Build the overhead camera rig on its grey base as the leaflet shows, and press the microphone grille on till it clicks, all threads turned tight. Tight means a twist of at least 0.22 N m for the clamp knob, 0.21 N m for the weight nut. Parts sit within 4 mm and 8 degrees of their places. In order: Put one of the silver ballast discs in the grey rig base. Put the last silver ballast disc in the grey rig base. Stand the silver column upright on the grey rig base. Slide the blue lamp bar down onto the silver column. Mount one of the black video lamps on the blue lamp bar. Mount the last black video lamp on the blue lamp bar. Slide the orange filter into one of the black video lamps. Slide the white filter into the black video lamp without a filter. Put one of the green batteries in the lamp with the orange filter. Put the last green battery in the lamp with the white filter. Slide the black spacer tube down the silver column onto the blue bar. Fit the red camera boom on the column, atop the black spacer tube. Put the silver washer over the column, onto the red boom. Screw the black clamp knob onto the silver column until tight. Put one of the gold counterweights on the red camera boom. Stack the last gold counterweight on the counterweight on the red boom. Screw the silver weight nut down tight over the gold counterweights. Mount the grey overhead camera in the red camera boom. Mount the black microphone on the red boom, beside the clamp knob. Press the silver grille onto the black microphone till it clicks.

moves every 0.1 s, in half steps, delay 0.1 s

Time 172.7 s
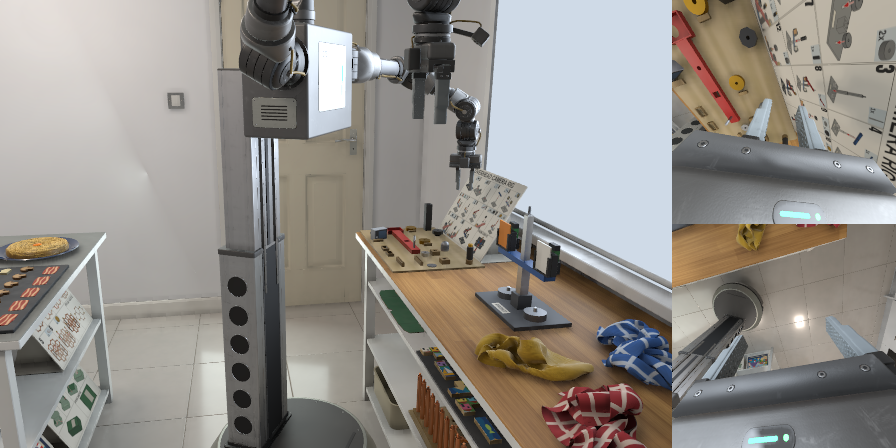C515 R542522505500600500518500402110e481434504 L618605764501600499591499459034e567500768

L474512548500540500500
L473512549500542500503e474510520
L472514551500542500500
L470514550500540500500
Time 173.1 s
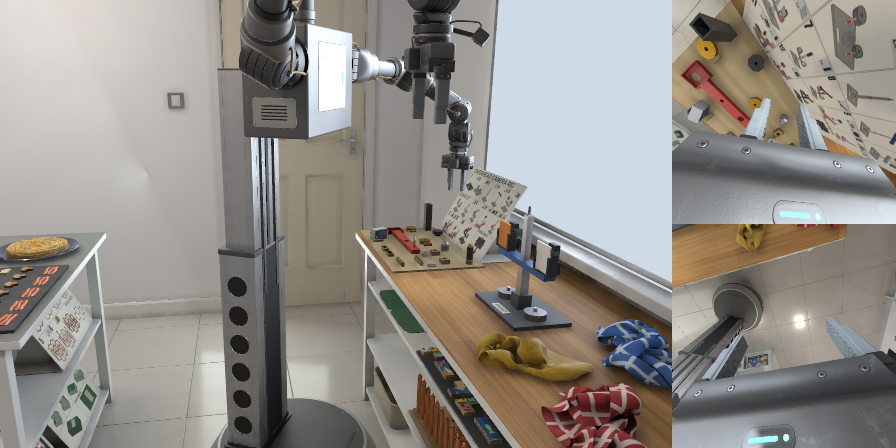C515 R542521505500600500518500402110e481434504 L613608772500600499578499437037e563501771

L472514551500540500500
L469516554500542500500
L469518554501542498500
L468518556501542498500
